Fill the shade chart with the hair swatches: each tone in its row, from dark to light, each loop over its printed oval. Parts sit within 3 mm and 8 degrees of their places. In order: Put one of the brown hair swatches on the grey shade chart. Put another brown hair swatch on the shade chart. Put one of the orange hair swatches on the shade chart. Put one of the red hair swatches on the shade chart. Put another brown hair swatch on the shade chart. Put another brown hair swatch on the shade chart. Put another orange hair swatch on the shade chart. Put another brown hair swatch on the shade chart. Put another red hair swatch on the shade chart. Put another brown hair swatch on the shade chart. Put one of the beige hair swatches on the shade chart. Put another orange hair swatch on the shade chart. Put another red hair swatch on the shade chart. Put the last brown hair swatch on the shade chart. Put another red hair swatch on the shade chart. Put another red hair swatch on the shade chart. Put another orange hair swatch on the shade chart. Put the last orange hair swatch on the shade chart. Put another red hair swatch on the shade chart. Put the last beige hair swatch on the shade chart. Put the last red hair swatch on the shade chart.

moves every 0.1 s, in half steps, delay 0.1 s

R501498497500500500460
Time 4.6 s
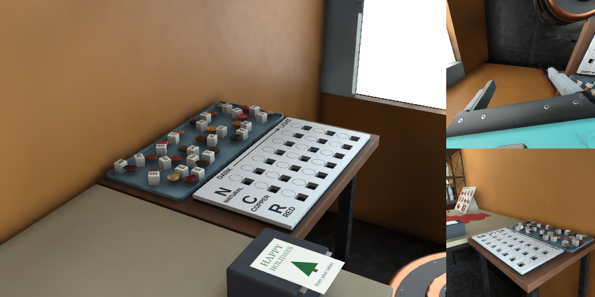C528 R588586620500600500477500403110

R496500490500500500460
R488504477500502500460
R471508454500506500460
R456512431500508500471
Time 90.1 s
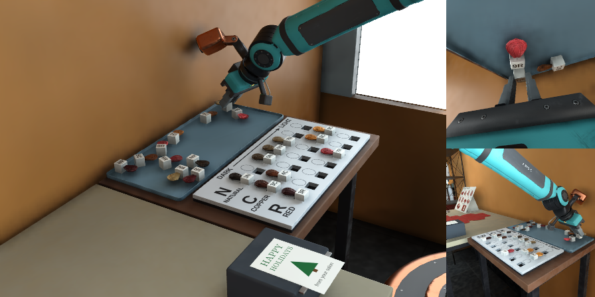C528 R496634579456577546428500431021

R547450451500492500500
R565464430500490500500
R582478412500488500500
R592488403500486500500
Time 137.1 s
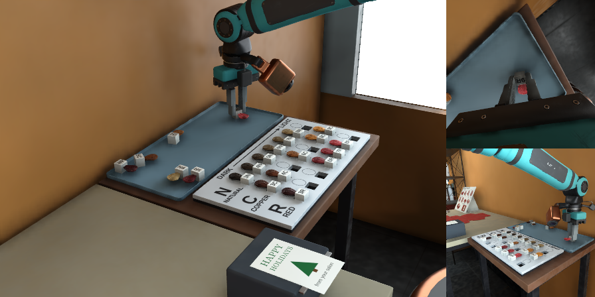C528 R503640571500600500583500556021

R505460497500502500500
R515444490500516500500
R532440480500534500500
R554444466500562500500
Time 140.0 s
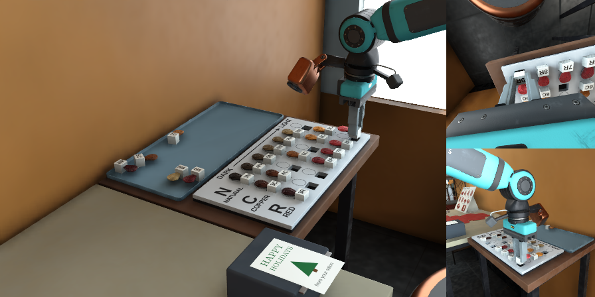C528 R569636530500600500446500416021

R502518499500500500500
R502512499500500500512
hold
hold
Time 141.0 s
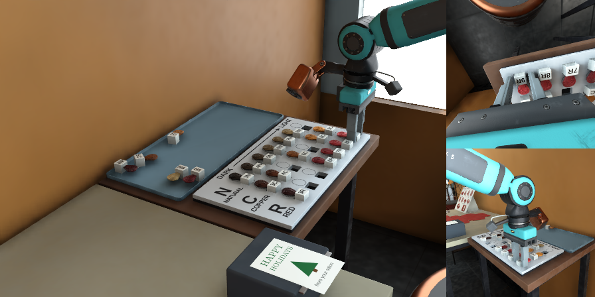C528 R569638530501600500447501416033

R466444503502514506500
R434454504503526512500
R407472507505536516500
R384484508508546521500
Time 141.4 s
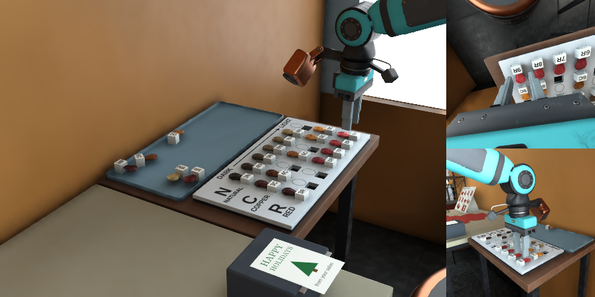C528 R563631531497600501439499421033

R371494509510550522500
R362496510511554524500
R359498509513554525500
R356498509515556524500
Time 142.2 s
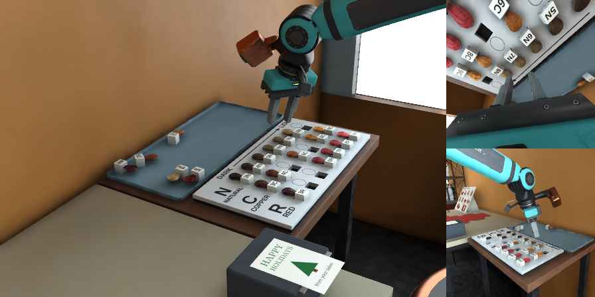C528 R520630534481595523406490466033

R355498507522554517500
R356498509524554515500
R356498509525556513500
R356498509526556512500
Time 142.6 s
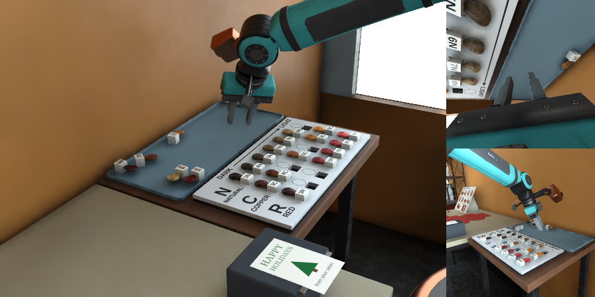C528 R497630536483590540401485494033

R359498509525556510500
R368498509524552508500
R384498508523546507500
R409508506519536504500
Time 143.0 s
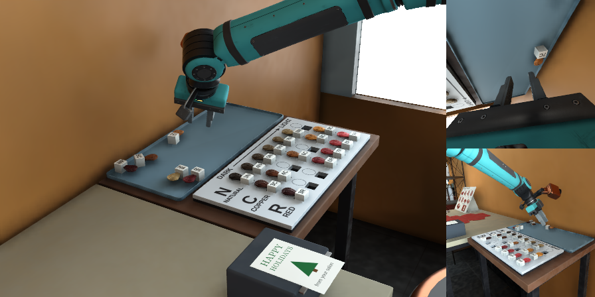C528 R475630538494583555404479521033

R437518505513526501500
R463518502
hold
R496502500503502501500
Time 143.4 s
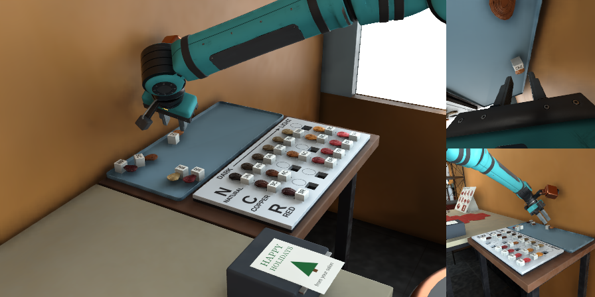C528 R465632538501579561408476532033

hold
hold
hold
hold
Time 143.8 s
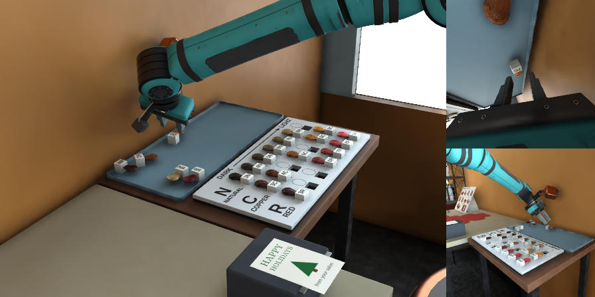C528 R464633538501578562409476532033

hold
R503498501
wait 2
R501516502
R501532502
R500538500498498501500
R502530499
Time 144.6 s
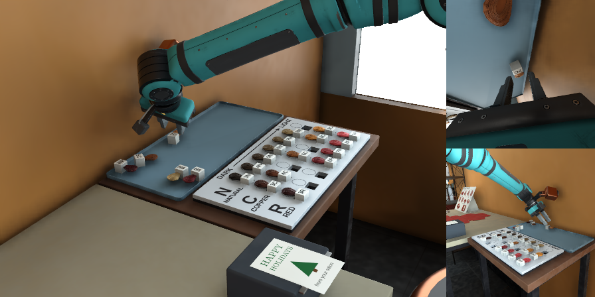C528 R464636539501578562409476532033

R502516499
R502508499500500500500
hold
R502500499500500500481
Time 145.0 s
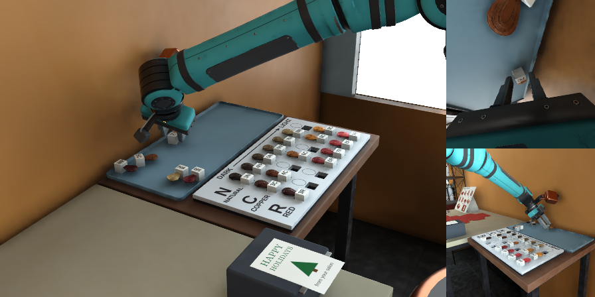C528 R464639539501579562408476532033

hold
hold
hold
R501500502
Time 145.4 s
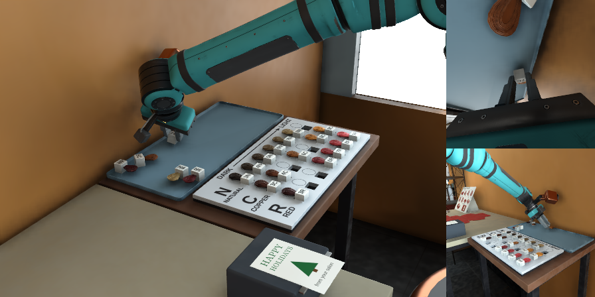C528 R464639538501579562408476532021

hold
R501500502500500500490
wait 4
R503482501
R504464500
R517446496499492498500
R537440491499484498500
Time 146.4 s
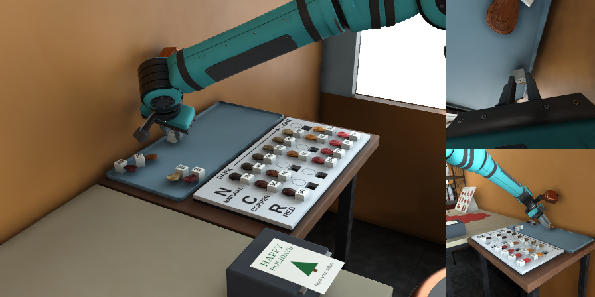C528 R464636538501579562408476532021

R566446484500470496500
R592458477498458494500
R615474472499446491500
R629486468498438489500
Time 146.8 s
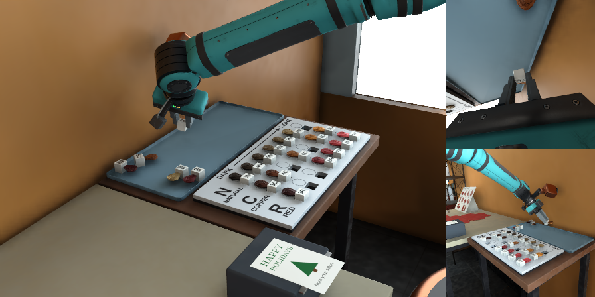C528 R474629536493579561404479516021

R637494465500434488500
R640496463501434487500
R640498463501434487500
R640498463502434489500
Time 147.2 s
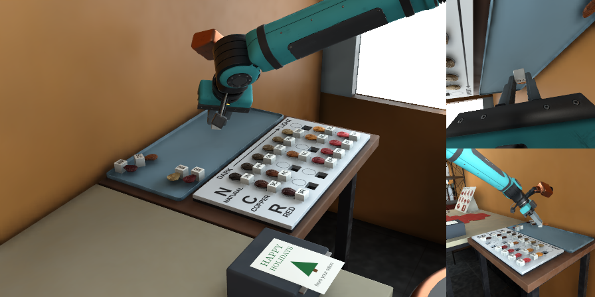C528 R495628531477580556403485481021

R640498463504434488500
R640498463505432490500
R641500464507432488500
R638502464508434490500
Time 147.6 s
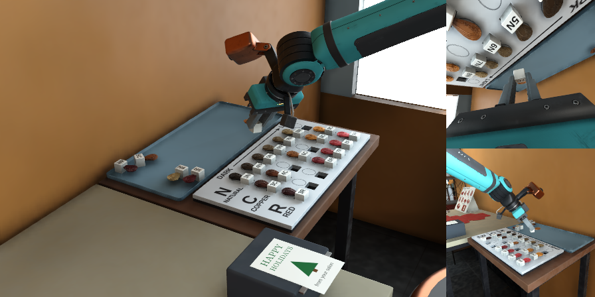C528 R517628525463581546416492447021

R629512468507438493500
R615522469507444493500
R589530476506456494500
R565532482504470495500
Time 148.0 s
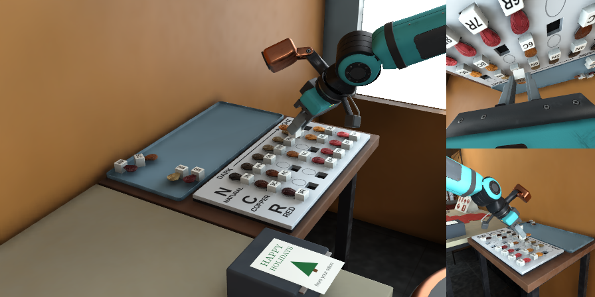C528 R537630520453581536437498422021

R538524490503482498500
hold
R509504499
hold
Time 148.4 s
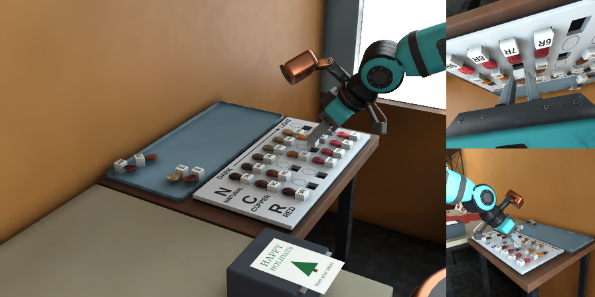C528 R543634518450581532446500416021

hold
R502498499
R502498499498500501500
R502502499494500502500
R501504497490500504500
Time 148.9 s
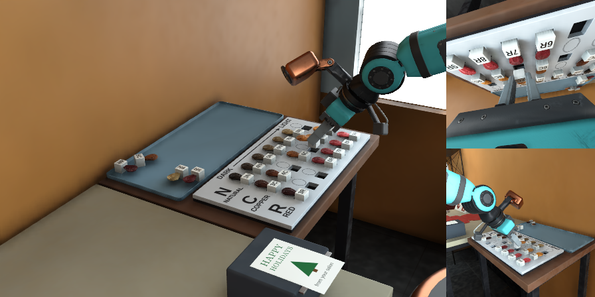C528 R544634518450581532446500416021

R502506499490500504500
R502508499
R502516499
R502520499
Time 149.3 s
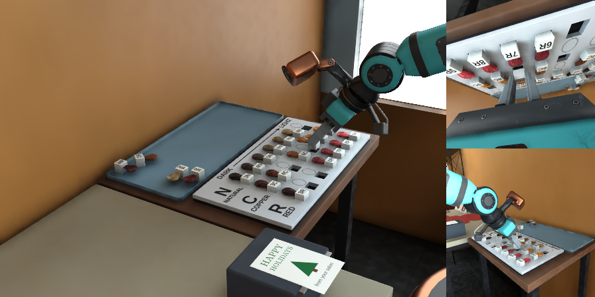C528 R544635518449581528446495416021

R502518499
hold
hold
hold
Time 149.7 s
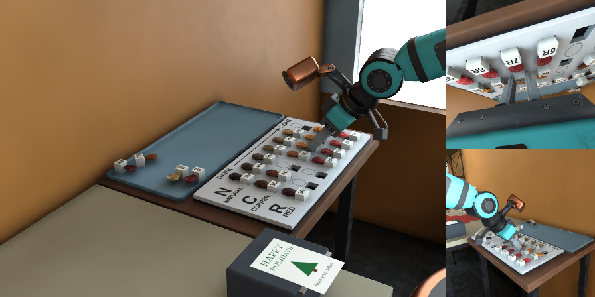C528 R544638518449581528446495416021

hold
R502498499500500500510
R502498499500500500508
hold
hold
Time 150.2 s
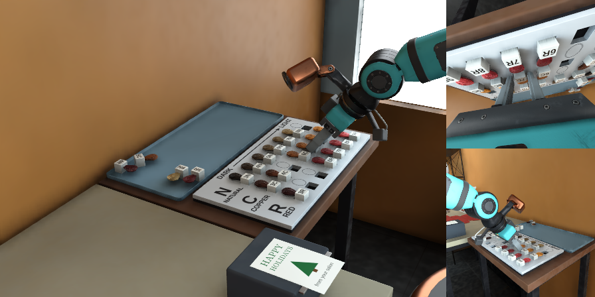C528 R544638518449581528446495416029

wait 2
R502478499
R499462498
R487448499498510497500
R470450498495520492500
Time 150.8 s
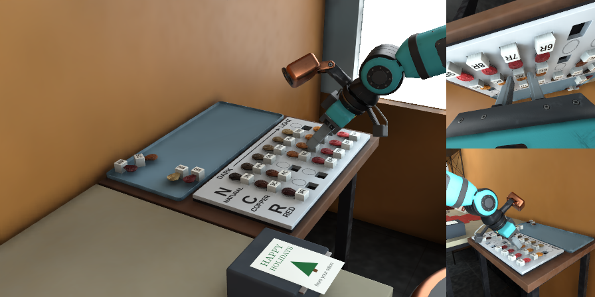C528 R543634518449581528445495416029

R444464498489538486500
R421480496484552482500
R401492494479566478500
R384496493475576476500
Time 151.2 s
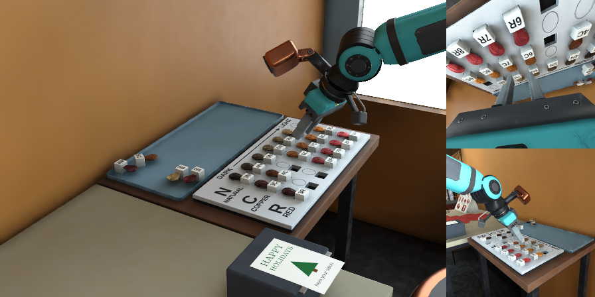C528 R532630517464588532426495432029

R376498491469582477500
R370498490467586481500
R370498490464586485500
R369498489462586489500
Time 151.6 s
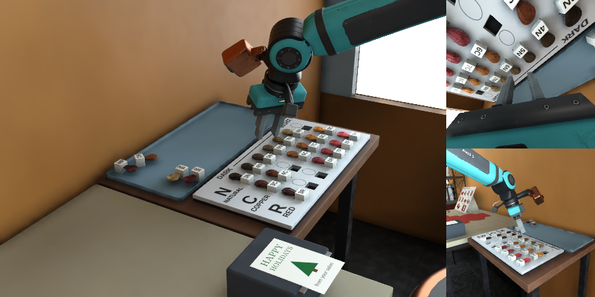C528 R512630516489596526404496473029

R369498489461586494500
R369498489458586498500
R370498490458586505500
R369498491459584510500
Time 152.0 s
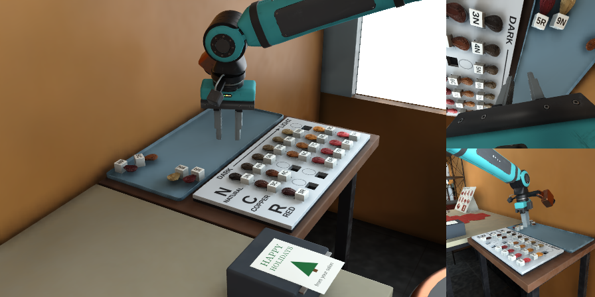C528 R491630515499600507402497521029

R369498491461584513500
R369498491461584518500
R369498491465586523500
R370498490468586528500
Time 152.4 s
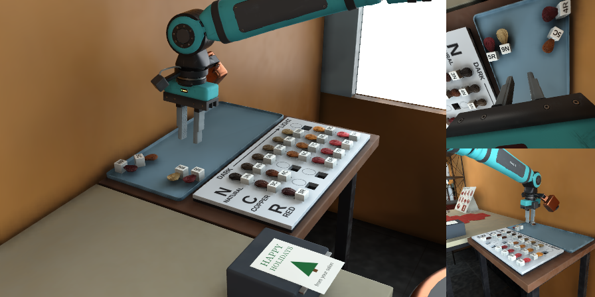C528 R470630513489599488423499563029

R378500490473582529500
R388506491478574528500
R410516493485558524500
R435524494490542521500
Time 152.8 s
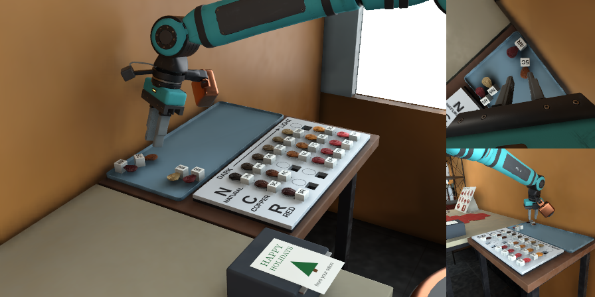C528 R452631512469594484455500590029

R462520496494526513500
hold
R494504499
hold
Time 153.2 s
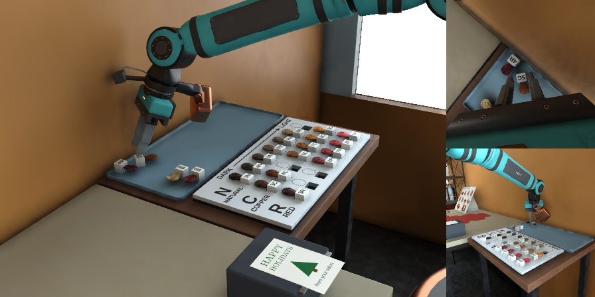C528 R447634512462591486466500594029

hold
hold
R502510499501500502500
R503522498
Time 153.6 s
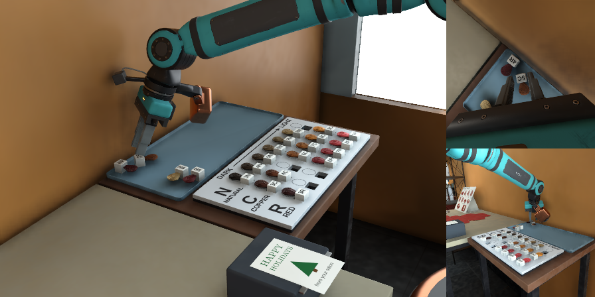C528 R447635512462591486466500594029

R503528498
R502526499
R502516499
hold
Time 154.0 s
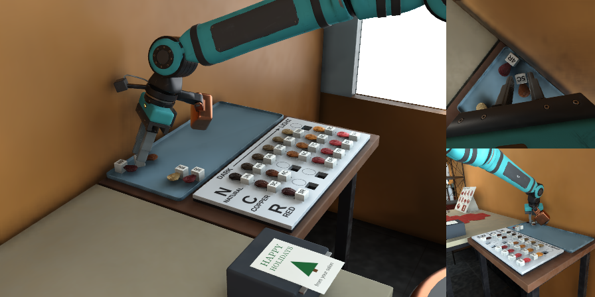C528 R447639512461591486466500594029

hold
R502498499500500500485
hold
hold
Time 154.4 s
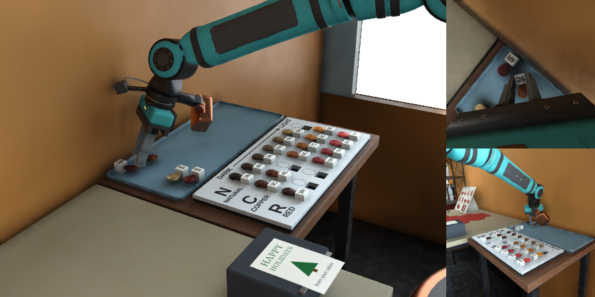C528 R447639512462591486466500594021

hold
hold
R502498499500500500490
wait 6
R502480499
R503462498500498500500
R518446495500488500500
R538440492500474500500
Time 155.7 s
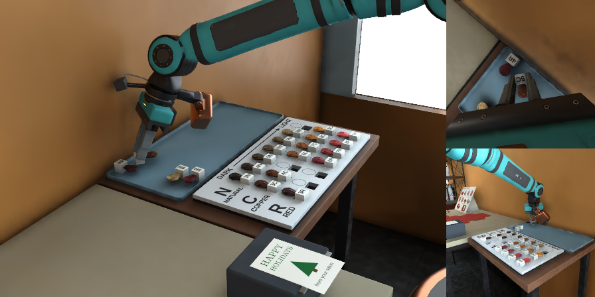C528 R447636511462591486465500594021

R569446489500450500500
R596456484500428500500
R622472479500408500500
R637484477500398500500
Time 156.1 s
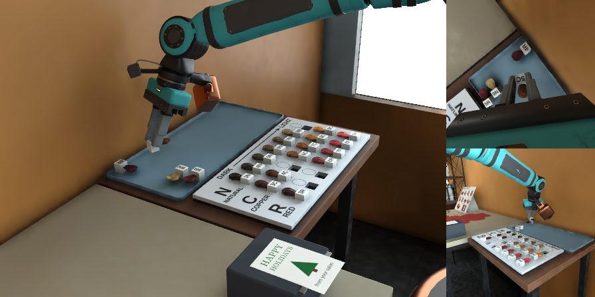C528 R460628509469591474436500577021

R645492474500392500500
R648496475499388498500
R648498475499388498500
R650498475499388498500
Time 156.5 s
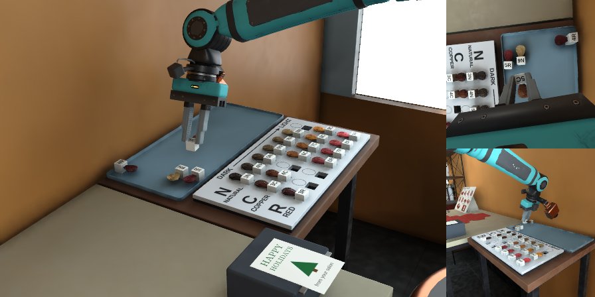C528 R483628506488591461404499527021

R650498475499388498500
R650498475499386498500
R650502475501386497500
R648506475501388497500
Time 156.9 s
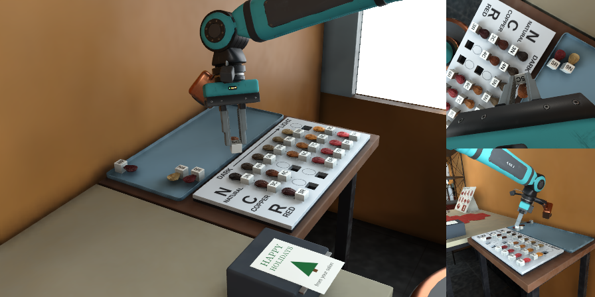C528 R506628502513591462406499467021

R640516477501396497500
R626524479501406497500
R599532484502426499500
R571532488500448500500
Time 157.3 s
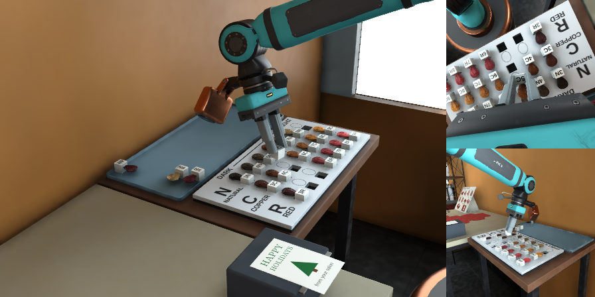C528 R526631498531591474435500424021

R541524493500470500500
hold
hold
hold
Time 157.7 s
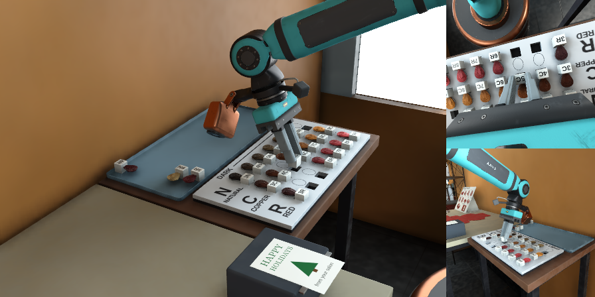C528 R531635498534591478446500416021

hold
R502504499
R502510499
R502518499
R502522499
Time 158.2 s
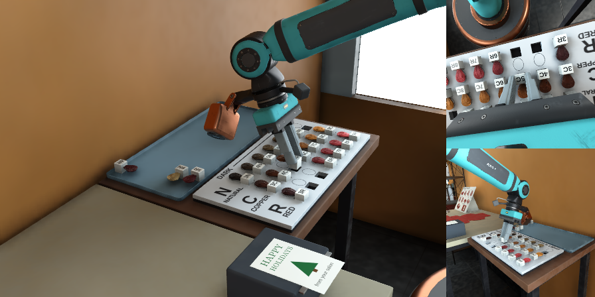C528 R531636497534591478446500416021

hold
hold
R502502499
hold
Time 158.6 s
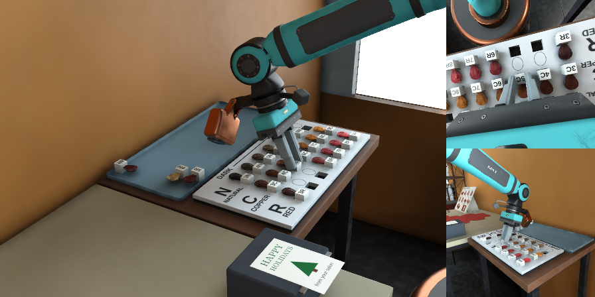C528 R531639497534591478446500416021

hold
hold
R502498499500500500512
hold
hold
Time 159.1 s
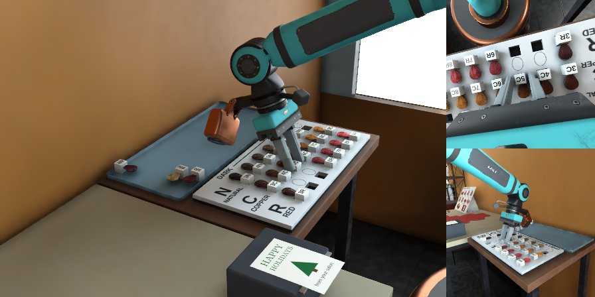C528 R531639497534591478446500416033

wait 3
R501480502
R498462501500496500500
R487448501500484500500
R466448503500468500500
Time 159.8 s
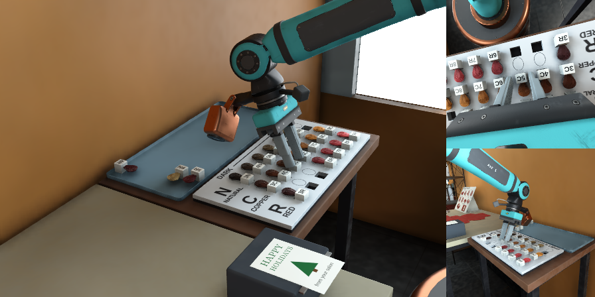C528 R531634498535591479448500415033

R437462505500442500500
R407478507500416500500
R385490509501394497500
R369496510501380497500
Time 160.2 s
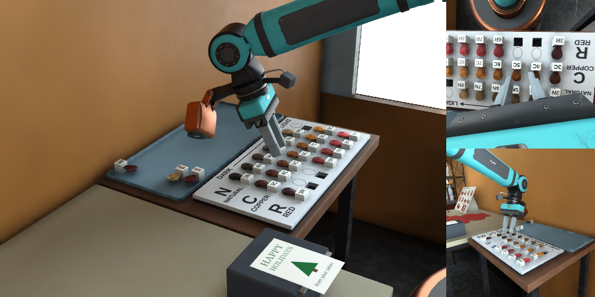C528 R518630499540591494485500401033

R362498510501374497500
R359498509501372497500
R358498512502370499500
R358498512502370499500
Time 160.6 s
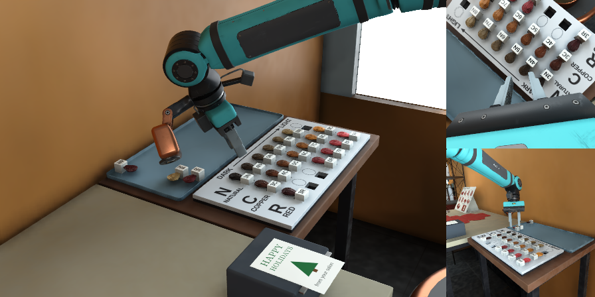C528 R496630501536591522552500414033

R358496512502370499500
R357496511502368499500
R358496512503368501500
R358498512501368502500
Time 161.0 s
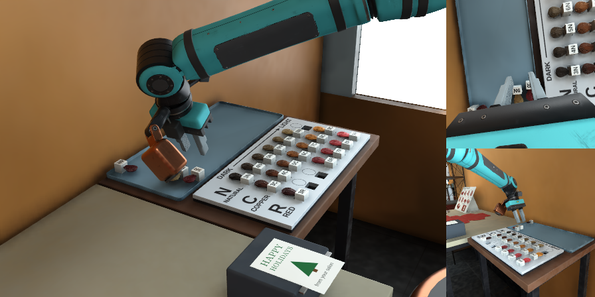C528 R473630503514590541595499470033

R359498514501370502500
R359498514501370502500
R368502513501378502500
R383508513502392503500
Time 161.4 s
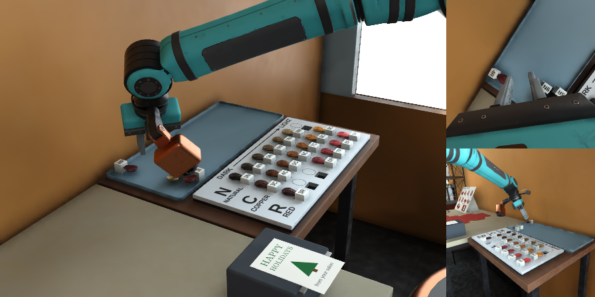C528 R451630504484591539592499539033

R409516510502416503500
R436524508500440504500
R464518507499464503500
R483508504499482503500
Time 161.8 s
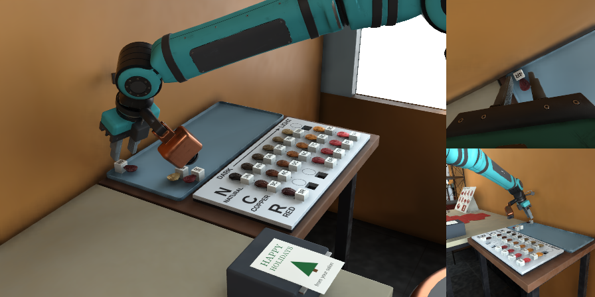C528 R439634506470590531570499571033

hold
hold
hold
hold
R503512501
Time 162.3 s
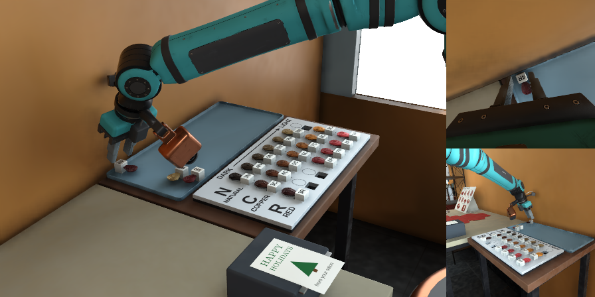C528 R438634506468590530568500573033

R503524501500498500500
R503530501
R503526501
R503516501
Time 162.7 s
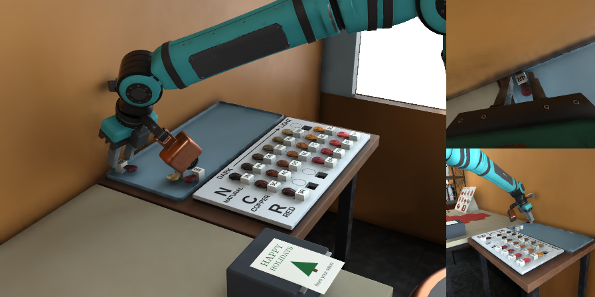C528 R438638506468590530567500574033

hold
hold
R502498499500500500481
hold
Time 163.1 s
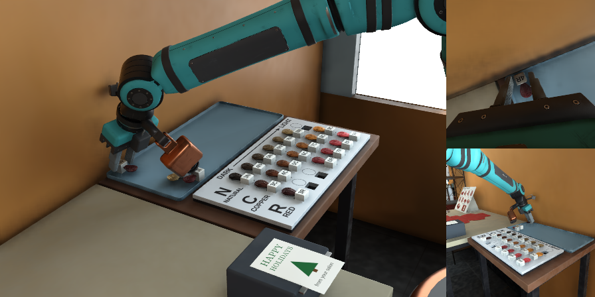C528 R438640506468590530567500574022

hold
hold
hold
R500498500500500500490
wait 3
R503478501
R504460500501502502500
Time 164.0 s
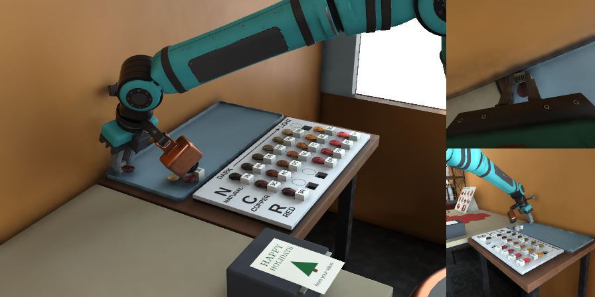C528 R438639506468590530567499574021

R519444497501514502500
R540440491500532500500
R571448481500560500500
R602458473500584500500
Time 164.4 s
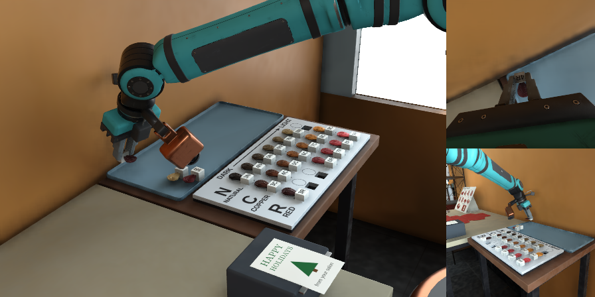C528 R442631505472590534577500564021

R626474467500606500500
R641486464500620500500
R650492464500628500500
R653496461502632499500
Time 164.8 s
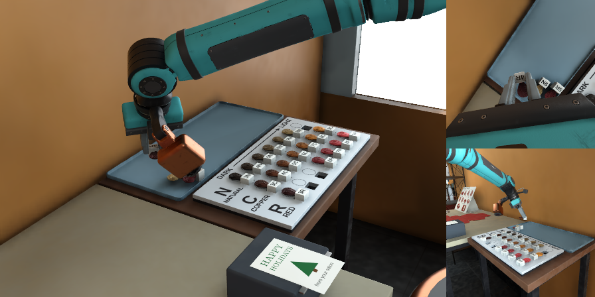C528 R463628499496590543600501508021

R655496460502632499500
R657496459501632497500
R657498459499632498500
R657496459499632498500
